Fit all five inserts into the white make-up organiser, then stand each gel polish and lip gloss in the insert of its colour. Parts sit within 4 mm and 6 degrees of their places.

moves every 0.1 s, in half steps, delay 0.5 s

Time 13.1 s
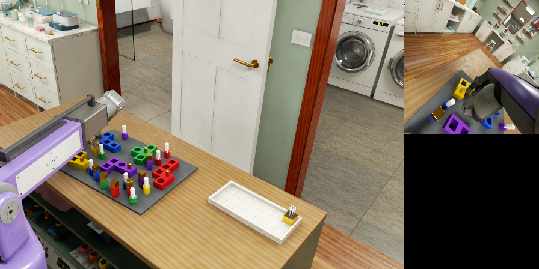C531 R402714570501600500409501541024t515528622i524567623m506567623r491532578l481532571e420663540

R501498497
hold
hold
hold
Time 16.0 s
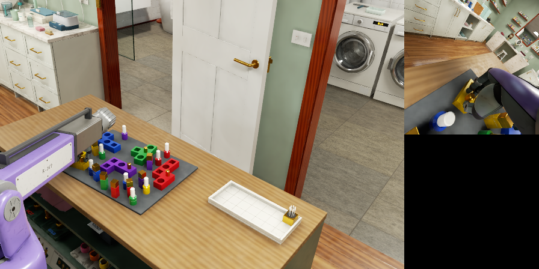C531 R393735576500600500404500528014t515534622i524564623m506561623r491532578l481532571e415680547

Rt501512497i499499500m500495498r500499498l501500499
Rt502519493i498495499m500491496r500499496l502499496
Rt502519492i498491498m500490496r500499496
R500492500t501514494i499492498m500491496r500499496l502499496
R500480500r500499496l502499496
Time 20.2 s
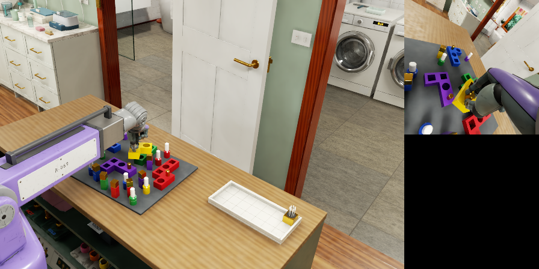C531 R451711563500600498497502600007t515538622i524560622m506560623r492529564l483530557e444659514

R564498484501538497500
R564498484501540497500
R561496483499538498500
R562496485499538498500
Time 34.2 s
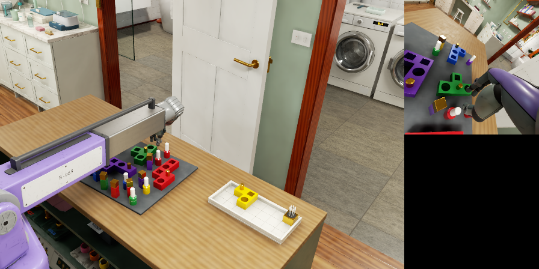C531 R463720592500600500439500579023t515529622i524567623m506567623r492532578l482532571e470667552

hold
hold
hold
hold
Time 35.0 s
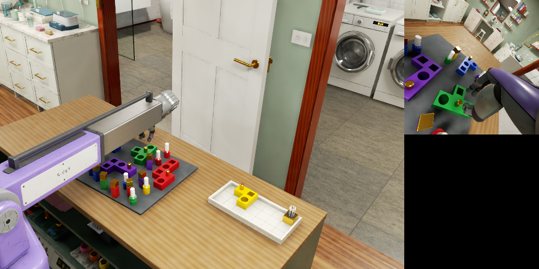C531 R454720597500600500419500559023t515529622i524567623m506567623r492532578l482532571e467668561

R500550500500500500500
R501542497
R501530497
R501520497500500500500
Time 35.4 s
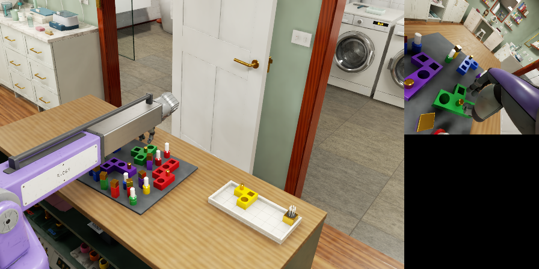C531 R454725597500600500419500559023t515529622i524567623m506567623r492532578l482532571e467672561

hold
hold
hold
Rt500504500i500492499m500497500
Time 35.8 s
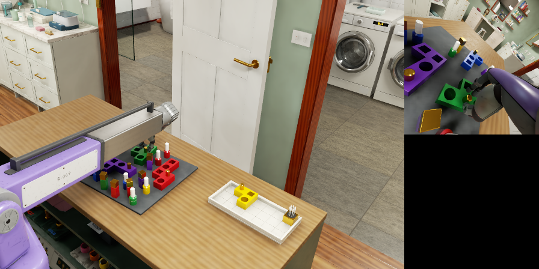C531 R454734598500600500419500559023t515529622i524567623m506567623r492532578l482532571e467680562

Rt500506500i500491499m500495500
Rt500503500m500495500
Rt500500499i500499500m500495500
Rm500495500
Rm500495500
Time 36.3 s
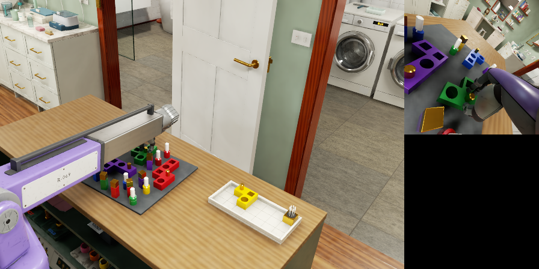C531 R454736598500600500419500559023t515529622i524567623m506567623r492532578l482532571e468681562

Rm500495500
Rt501509498i499496499m500497498r500499499l500500499
R501492497t501510498i499495499m500498498r500499496l501500497
R501480497t501510497i499495499m500497498l501499496
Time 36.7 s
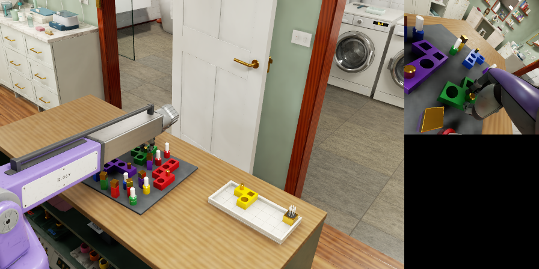C531 R454736598500600500419500559016t515530622i524561622m506561623r492532578l482532571e468681562

R499458498t501509497i499494498m500494497r500499496l501499496
R499436498t501510497i499493498m499493497r500499496l501499496
R499422498t501511496i499493498m499493497r500499496l502500496
R499422496t501513495i499493498r500499496l502500496
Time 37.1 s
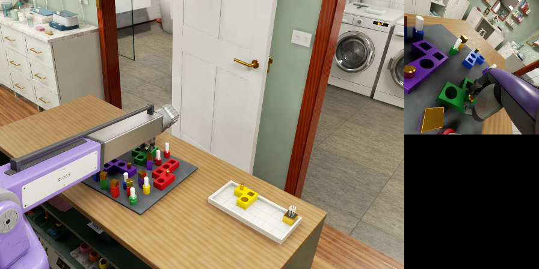C531 R454736598500600500419500559010t515533621i523559622m506557623r492531578l482532570e468681562

R501434497t501514495i499492498m500493497r500499496l501500497
R501454497t502515495r500499496l500500497
R501474497t502517494i498490497m500491496r500499496
R499488498t503519493i497490497m499490496r500500496
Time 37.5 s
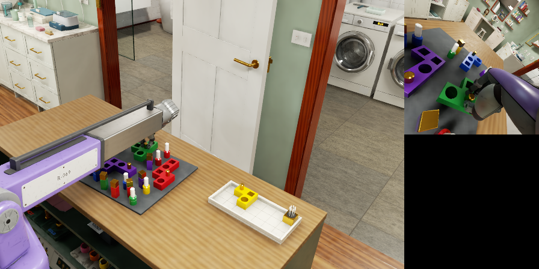C531 R454726598500600500419500559008t515534621i524558622m506556622r492530573l483531564e467671562

Rt503520492i497490497l501500499
hold
Rt504521492r500500497l501500499
R501496494
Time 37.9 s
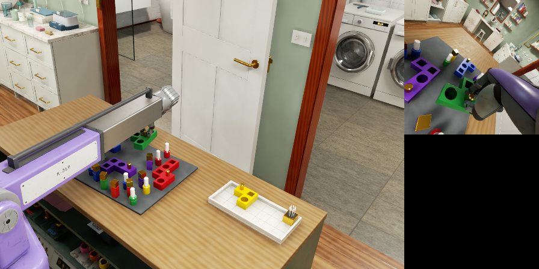C531 R454715598500600500419500559007t515534621i524557622m506556622r492529569l483531560e467663562

R503494493500504500500
R507492493500508500500
R512490489500516500500
R519492485500522500500
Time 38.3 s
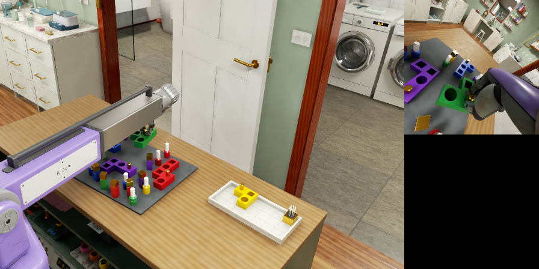C531 R454714598500600500419500559006t514534622i523557622m505555622r492529566l483531558e467662562

R523492480502530499500
R528492477502534499500
R531494475502538499500
R533496473500540500500
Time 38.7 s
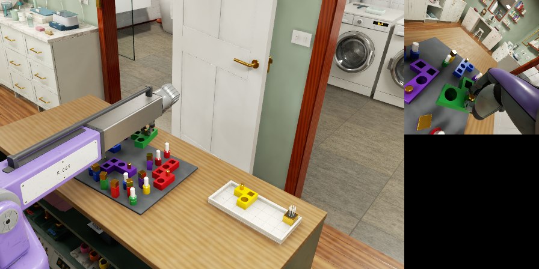C531 R456713597500600499423500564006t514535622i523557622m505555622r492528565l483531557e468661559

R531496475500540500500
R531494475502538499500
R531496475501538497500
R531496475501540497500
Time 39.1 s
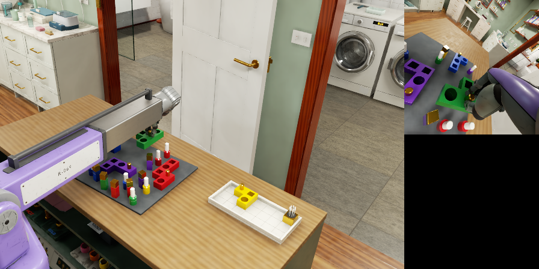C531 R461712593500600500441500580006t514535622i523557622m505555622r492528565l483531557e469661550

R531496475502540499500
R533496473502540499500
R533498473500540500500
R532498476500540500500
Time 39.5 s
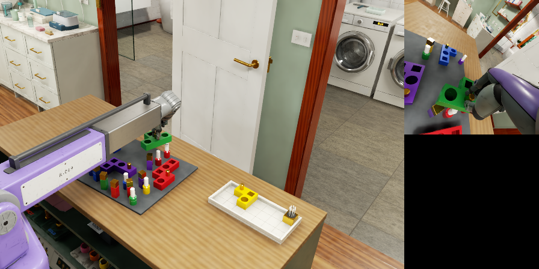C531 R468712588500600500466500594006t514535622i523557622m505555622r492528565l483531557e468660541

R532496476502538499500
R531496475501538497500
R533496473501540497500
R531498475500540500500
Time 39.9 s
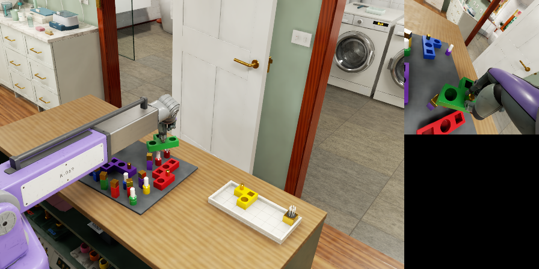C531 R475712583500600500495500600006t514535622i523557622m505555622r492528565l483531557e467660534

R533498473500540500500
R531496475502538499500
R531496475501538497500
R531498475499540498500
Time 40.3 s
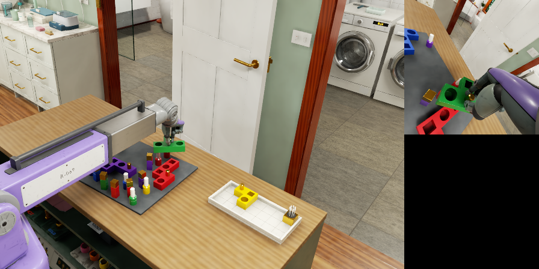C531 R482712578501600501523499597006t514535622i523557622m505555622r492528565l483531557e465660529

R532498476500540500500
R531496475502540499500
R531496475502538499500
R531498475499538498500
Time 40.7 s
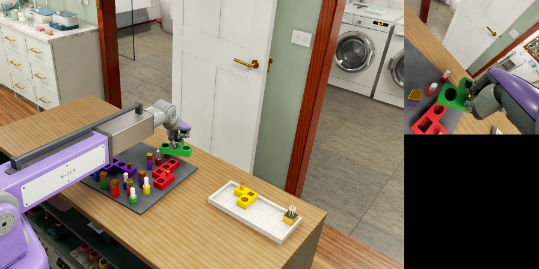C531 R489712573501600501550499587006t514535622i523557622m505555622r492528565l483531557e464661526

R533498473499540498500
R532498476502540499500
R531496475502540499500
R531496475500540500500t504521491i498489497m500492497r499500498
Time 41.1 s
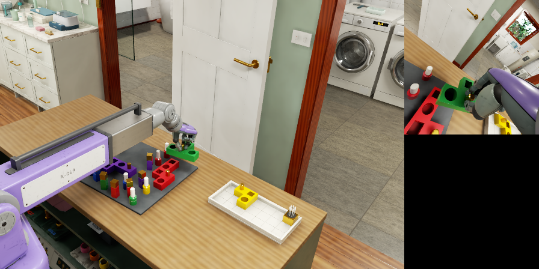C531 R496712569501600501572498569006t514535622i523557622m505555622r492528565l483531557e464661525

R531498475500540500500
R532498476500538500500
R532498476500538500500
R533496473500540500500
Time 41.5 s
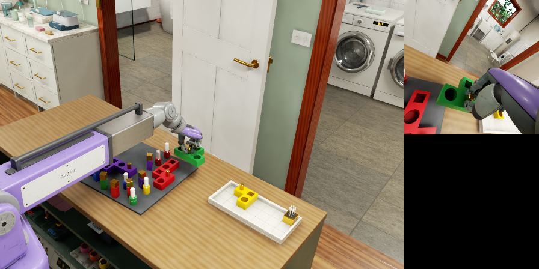C531 R502712564502600501589498546006t514535622i523557622m505555622r492528565l483531557e465661526

R533496473502540499500
R531496475502538499500
R532498476500538500500
R534498475500540500500
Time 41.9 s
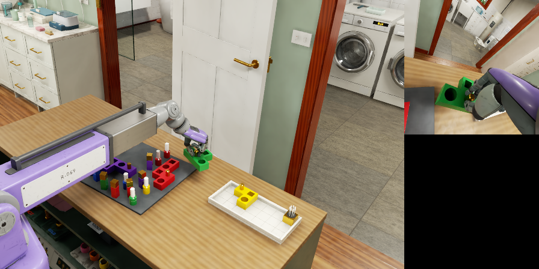C531 R509712559502600501598498519006t514535622i524557622m505555623r492528565l483531557e468661528

R533498473500540500500
R531498475500540500500
R531500475502540499500
R534502475502540499500
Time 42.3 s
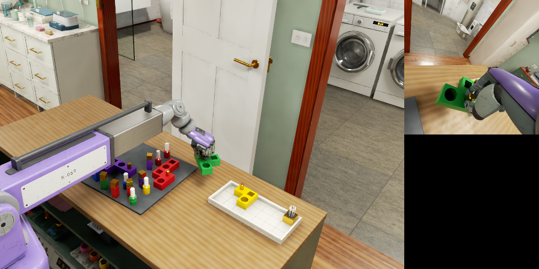C531 R516712554502600502599498490006t514535622i524557622m505555623r492528565l483531557e473661532

R533506473500538500500
R531508475500538500500
R531510475500538500500
R531514477501536502500
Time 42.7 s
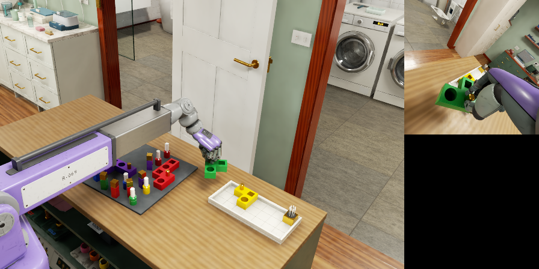C531 R523712549503600502592498461006t514535622i524557622m505555623r492528565l483531557e480661535

R528520477503534501500
R524526479502532499500
R519536482500526500500
R517540486500520500500
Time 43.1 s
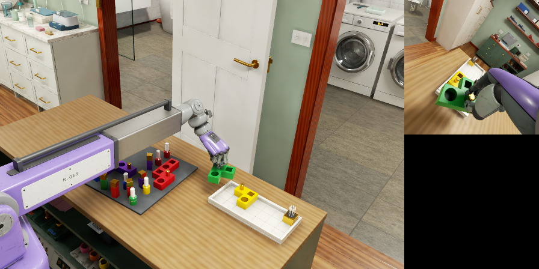C531 R530714545503600501578498437006t514535622i524557622m505555623r492528565l483531557e489663538

R511536491500512500500
R504524495
R501510497
R501500497500500500500t504516494i498492497m501495497
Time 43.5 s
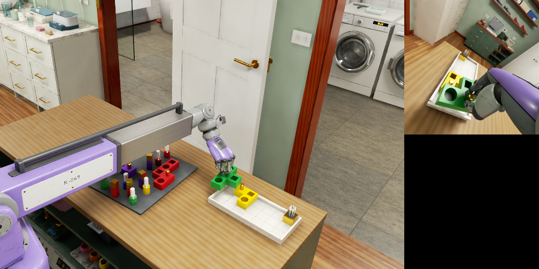C531 R535721541503600502562499421006t514535622i524557622m505555623r492528565l483531557e497668540

hold
hold
R497500499497502502500t504516494
R497502502495504503500
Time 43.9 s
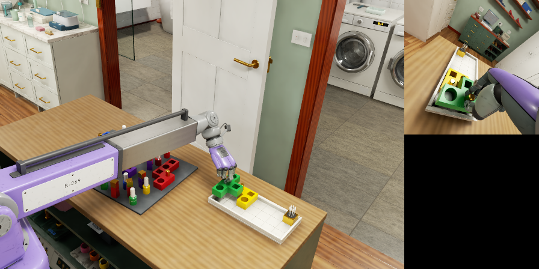C531 R537727540504600502557499418006t514535622i524557622m505555623r492528565l483531557e500674540

R498506504493504504500
R497508502495504503500t503517493
R497512499t503518493i498491497m499494497
R499512498
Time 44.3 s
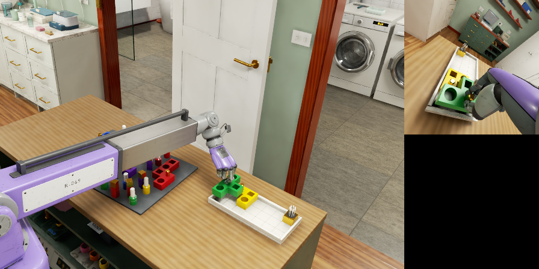C531 R537727540503600501557499418007t515534622i523557622m507556622r492528565l483531557e500674541

R501508497t504519492i498489497m499493497
Rt504520491i498487496m499491496
Rt504521491
hold
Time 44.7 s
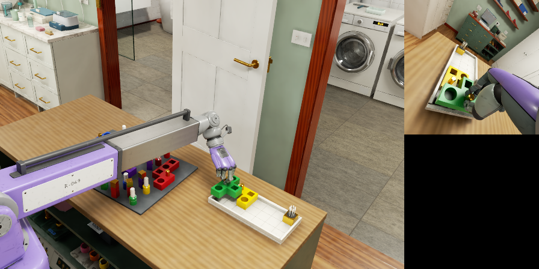C531 R536729541501600497555497416007t515535622i523558622m507556622r492528565l483531557e501676544

hold
R502498496502498499500
R504498495502496499500
R506502494503494498500
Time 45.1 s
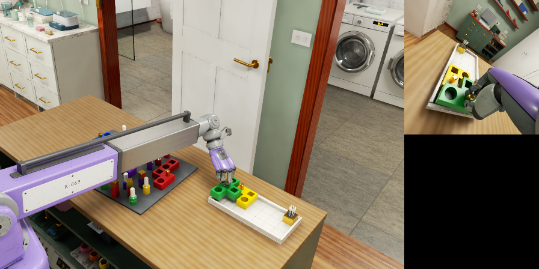C531 R536730541501600497555497416006t515535621i524557622m505555622r492528565l483531557e501677544

R505506497505494497500
R502512496
R499518498
R499518498
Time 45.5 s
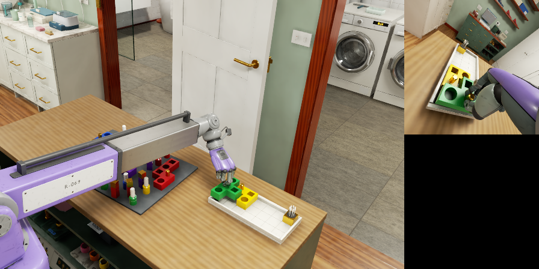C531 R536730541501600498556497417006t515535622i524557622m505555622r492528565l483531557e501677543

R499512498
R499504498
R499500498
hold
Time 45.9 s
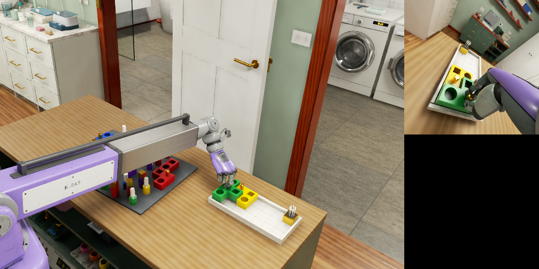C531 R537733540503600500558498418006t515535622i524557622m505554622r492528565l483531557e501680542

Ri497487496m501493497
hold
Rt502511496i498494498m500497498r500500499l500501500
Rt499500500i499500500m499500500r500500501l501500500
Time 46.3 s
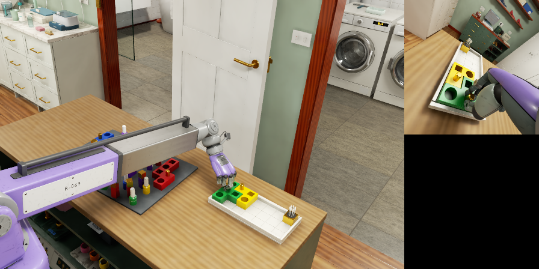C531 R537735540503600500558498418006t515535622i524557622m505554622r492528565l483531557e500682542

Ri500501500r500500501l500499500
Rt500499500m499501500r500500499l500499500
Ri500501500r500500499
Rt500499499m500501499
Rt500496500i500504501m500505500r500500501l500501501
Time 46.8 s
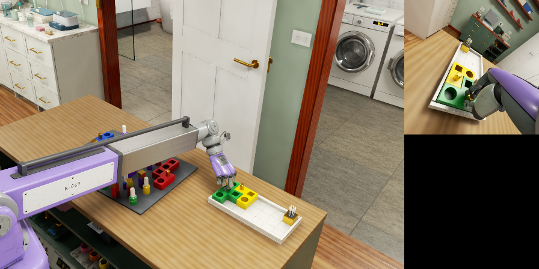C531 R537735540503600500558498418008t515534622i524558622m506555622r492528565l483531557e500682542

Ri500506501m500509500r500501506l501499505
Rt500498500m501508500l500501507
Ri499502500m501504500r500500505l500501510
Rt500501500m501500501r499502506
